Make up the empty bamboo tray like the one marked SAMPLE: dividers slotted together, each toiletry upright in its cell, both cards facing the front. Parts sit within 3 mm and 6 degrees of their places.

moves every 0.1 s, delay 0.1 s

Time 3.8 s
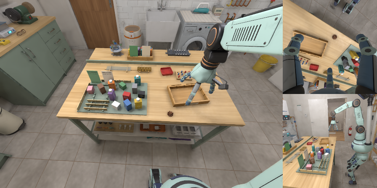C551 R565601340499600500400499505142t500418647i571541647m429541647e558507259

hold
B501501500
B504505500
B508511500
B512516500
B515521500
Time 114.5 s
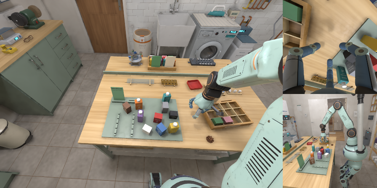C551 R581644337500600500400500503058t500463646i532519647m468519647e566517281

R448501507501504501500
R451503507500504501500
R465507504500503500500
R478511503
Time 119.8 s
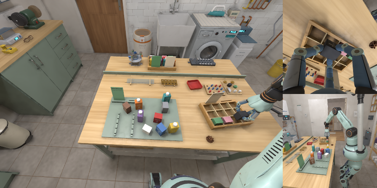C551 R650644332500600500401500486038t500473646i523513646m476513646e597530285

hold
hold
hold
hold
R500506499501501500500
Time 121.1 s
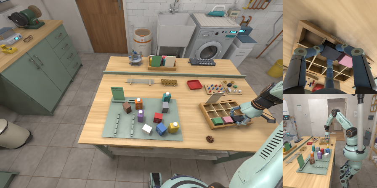C551 R650657332500600501401500487037t500474646i523513646m476513646e602536289

hold
Rt500506498i490496497m510496497
Rt500502499i497499499m503498499
Rt500499500i501500500m499500500
Rt500497500i503502500m497502500
Rt500495500i504502500m497503500
hold
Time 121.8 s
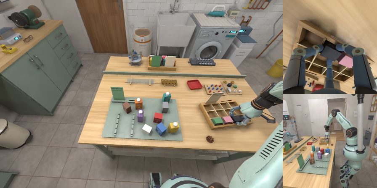C551 R650657332500600501401500487042t500471646i525513646m474514646e602536289

Rt500498500i503502500m498502500
Rm498501500
Ri502502501
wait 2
R500492500t500496501i507505501m496502501
R500484500t500495501i508506501
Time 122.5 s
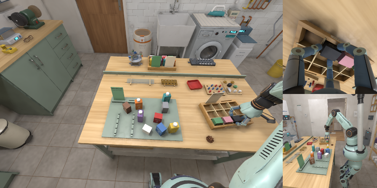C551 R650657332500600500401500487048t500468646i527515646m472516646e602536289

R498475500i504503500
R494472499m498501500
R481478498500498499500t500499500i499499500m499501500
R467487496500497500500
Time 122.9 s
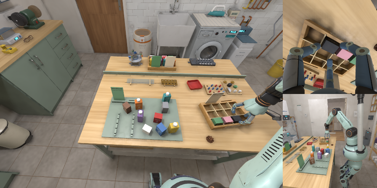C551 R649648332500600501401501487059t500463647i534519647m468518647e598531285

R455490495500496500500
R449490495500496500500
R446490494499496501500
R447490494499496501500
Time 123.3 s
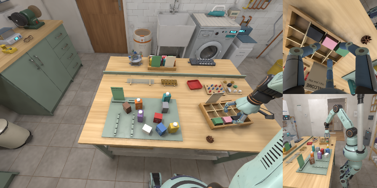C551 R631642330501600501402502482059t500463647i533519647m468518647e586522281

R447491494500495501500
R446491494500495501500
R446492494500496501500
R446493495500496501500
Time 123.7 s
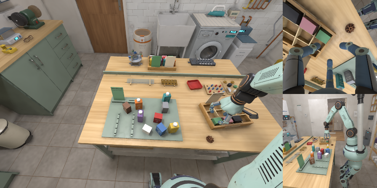C551 R608638327501600501403501475059t500463647i533519647m468519647e573515274

R446494495499495501500
R447494494499495501500
R446494494500495501500
R446495494500496501500
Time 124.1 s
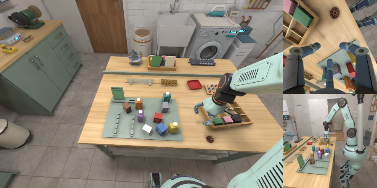C551 R584635324501600500405501469059t500463647i533519647m468519647e563510266

R446495494500496501500
R446495495500496501500
R445497495499495501500
R445499495499495502500
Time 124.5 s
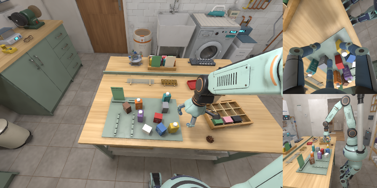C551 R561633321502600501407502463059t500463647i533519647m468519647e557508260

R445504495500496502500
R445509495500496501500
R447513495499496501500
R447515496500495501500
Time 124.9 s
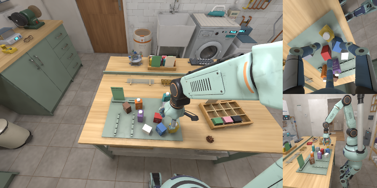C551 R537634318501600500410501456059t500463647i533519647m468519647e553508261

R449516496500495501500
R454517495500496502500
R467520497500498502500
R480521499500499501500
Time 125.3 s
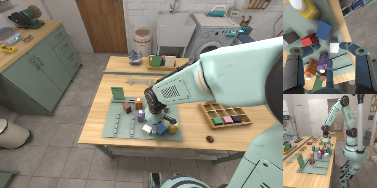C551 R516641316501600500413501450059t500463647i533519647m468519647e545511268

R490514500
hold
hold
hold
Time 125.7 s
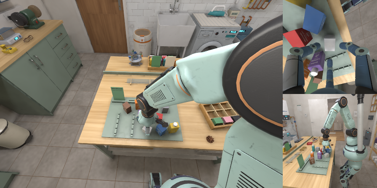C551 R510647315500600500414500449059t500463647i533519647m468519647e540514273

hold
R501508501
R502515500
R501517500
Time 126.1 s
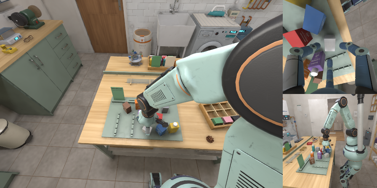C551 R510648315500600500414500450059t500463647i533519647m468519647e540514274

R500516500
R500513500
R500510500
R500506500
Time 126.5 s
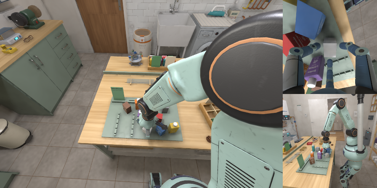C551 R511655315500600500414500450059t500463647i533519647m468519647e537517279

hold
hold
hold
Rt500512500i489494500m510494500
hold
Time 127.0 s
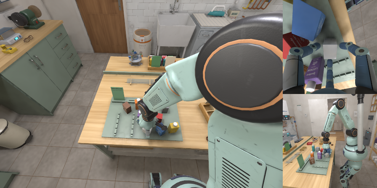C551 R511656315500600500414500450058t500463647i532518647m468518647e536518280

Rt500501499i497499499m502499499
Rt500504498i493496497m507496497
Rt500509497i488493495m512494495
Rt500512497i486492495m514492495
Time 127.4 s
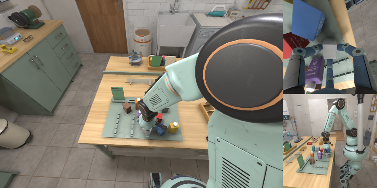C551 R511656315500600500414500450040t500471646i524514646m476514645e536518280

hold
Ri488492495
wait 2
R500493500
R501484500
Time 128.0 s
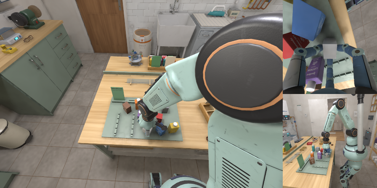C551 R511656315500600500414500450037t500473646i523514646m478513645e536518280

R502473500
R504463500500502500500
R507458501500504500500
R511458501499505500500
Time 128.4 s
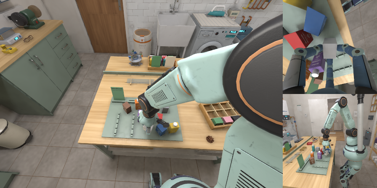C551 R512645315500600501413500451037t500473646i523514646m478512645e541513272

R520467502499509500500
R528479503500512500500
R534485504500516500500t500510496i488491495m510495496
R538487504500518499500
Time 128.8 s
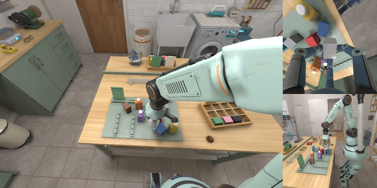C551 R520631316499600500407500462037t500473646i523514646m478512645e550508260

R540488505500518499500
R540489505500518499500
R539492505500518499500
R539495504499518499500
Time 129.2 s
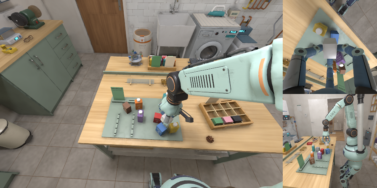C551 R536625318499600500401499488037t500473646i523514646m478513645e554506254

R540498504500519500500
R540500505500519500500
R540502505500518499500
R539503505500518499500
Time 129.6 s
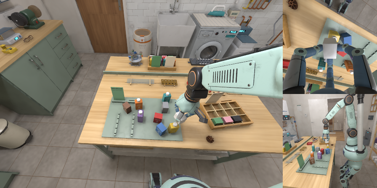C551 R554624320499600500401499517037t500473646i523514646m478513645e556506253

R539503504500518499500
R539503504500518499500
R540503505500518499500
R539504505500518499500
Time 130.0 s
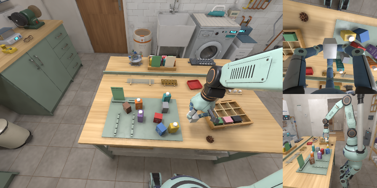C551 R571625322499600500410499543037t500473646i523514646m478513645e558507257

R540504505500519499500i489490495m509494497
R539503504500518499500
R539503504500518499500
R538503504500518499500
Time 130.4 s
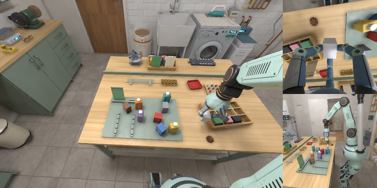C551 R589627325499600500425500566037t500473646i523513646m479513645e563509263

R539504505500518499500
R539504505500518499500
R539504504500518500500
R539504504500518500500
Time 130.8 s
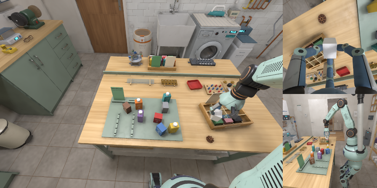C551 R605629327500600500446500584037t500473646i524513646m479513646e570512269

R540504504500518499500
R540505505500518499500
R538506505500518499500
R539506504500519499500
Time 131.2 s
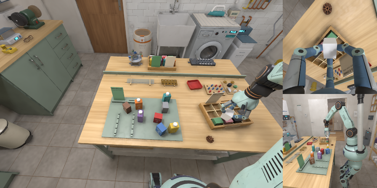C551 R623631329499600500471500596037t500473646i524513646m479513646e579516275

R539506504500518499500
R540507505501518499500
R539508505501518500500
R539508504500518500500
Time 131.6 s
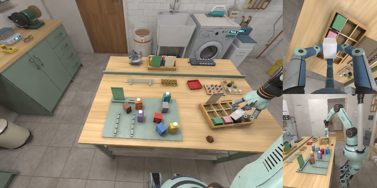C551 R640634331500600500498500600037t500473646i524513646m479513646e589523280

R540508504500518499500
R538508504500518499500
R535511504500517499500
R529514504500513499500
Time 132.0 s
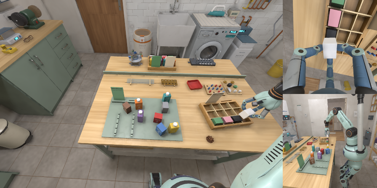C551 R657637333499600500526501597037t500473646i524513646m479513646e600531284

R517519502501508499500
R506521501t501511496i488491495m508494497
R501514500500501500500
hold
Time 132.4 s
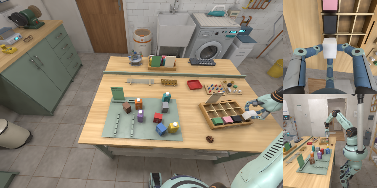C551 R665645334500600500538500592037t500473646i524513646m479513646e607539287

hold
hold
hold
R501506500499500500500
R502513501499501501500
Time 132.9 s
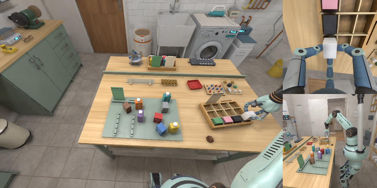C551 R666646334500600500539500592037t500473646i523514646m478512646e607539287

R501518501499501501500
R501519500
R500517500
R500512500
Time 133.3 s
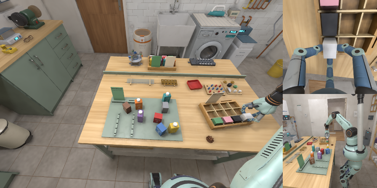C551 R666653334499600498540502592037t500473646i523514646m478512646e610544289

R500506500
hold
hold
hold
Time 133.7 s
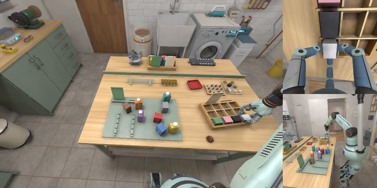C551 R666657334499600498540502592037t500473646i523513646m478512646e610545290

Rt500506498i494495497m504497498
Rt500501500i499500500m501500500
Rt500498500i502501500m498501500
Rt500496500i503502500m496502500
Rt500496500i504502500m496502500
Ri503501500
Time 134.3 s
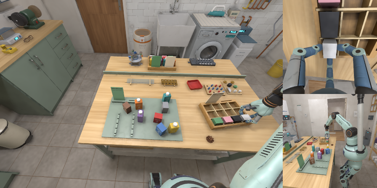C551 R666657334499600498540502592042t500470646i525515646m476513646e610545290

Ri502501500m496502500
Rt500499500i502501500m497502500
hold
Rt500499500
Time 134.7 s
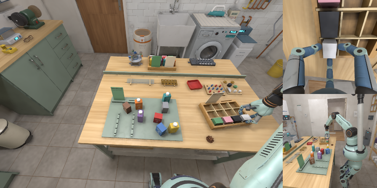C551 R666657334499600498540502592049t500467646i528516646m472516646e610545290

hold
hold
R500493500t500496500i503502500m496502500
R499485500
R498476500
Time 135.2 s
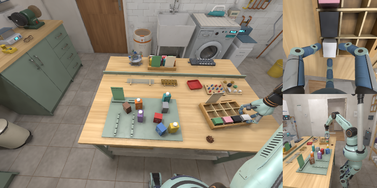C551 R666654334499600499540502592055t500464646i531518646m469517646e610545290

R495473499500501500500
R485479498500503500500
R472487496500506500500
R459491494500509500500
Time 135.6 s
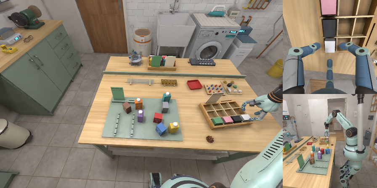C551 R661645334499600499543501590059t500462646i532519646m467518646e606538287

R452491493500511500500
R449490493500512500500
R449491493500512501500
R449491492500511501500
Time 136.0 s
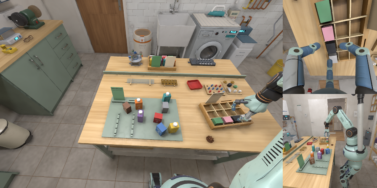C551 R641641330500600499557501582059t500462646i532519646m467518646e593527283

R449492492500511501500
R448492493500512501500
R448493493500512501500
R449494493500511500500
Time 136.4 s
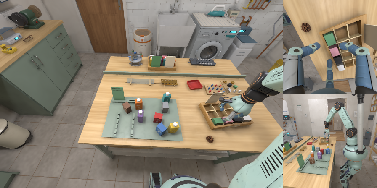C551 R618637327499600500570501571059t500462646i532519646m467518646e580518277

R448495493500512500500
R449495492500512501500
R449495492500512501500
R448495493500512501500
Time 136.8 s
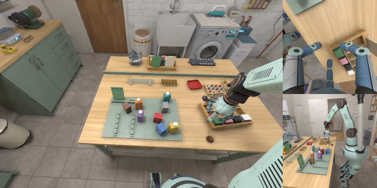C551 R596635323500600500582500557059t500462646i532519646m467518646e568512270

R448495493500511501500
R449495493500511501500
R449495493500512501500
R448496493500512501500
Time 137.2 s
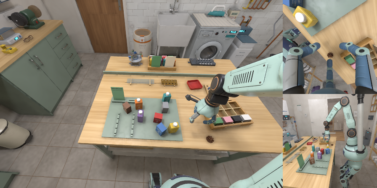C551 R573633320500600500591500542059t500462646i532519646m467518646e560508262

R449498493500512501500
R448501494500512501500
R448505493500511501500
R450511494500511501500
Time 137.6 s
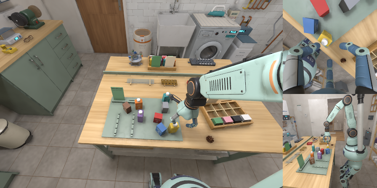C551 R551633317500600500597500525059t500462646i532519646m467518646e556507257

R455516495500510501500
R464518496500508501500
R475516497500506501500
R487510499
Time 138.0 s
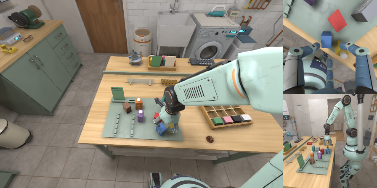C551 R534639314501600500599499512059t500462646i532519646m467518646e552508261

hold
hold
hold
R500500500
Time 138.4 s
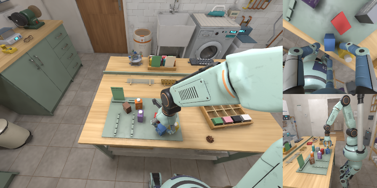C551 R532641314500600500599500510059t500462646i532519646m467518646e550509264

hold
hold
R500508500
R499516501
R499519501
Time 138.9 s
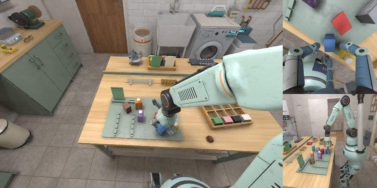C551 R532643314500600500599500510059t500462646i532519646m467518646e550509265

R499517500
R500514499
R500511499
R500506500
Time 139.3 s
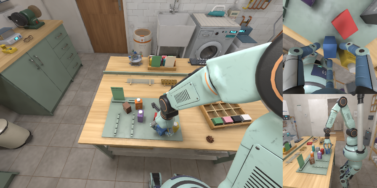C551 R531650314500600500599500510059t500462646i532519646m467518646e548512272

hold
R500500500
hold
Rt500505500i496497500m505498500
Rt500512500i490494500m510495500
Rt500511500m510495500
